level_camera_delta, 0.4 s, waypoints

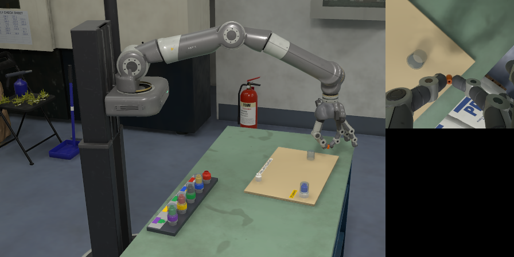R 505 819 1859, 3 100 0, 98 -3 22, 6, tips 0 -17 175, 30 95 176, 0 13 177, -30 95 176. Base. Camera 1718, -1 37 93, 100 3 0

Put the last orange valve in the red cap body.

R422467472500500501494t500508497i500500500m500487495r500500500 B500500500
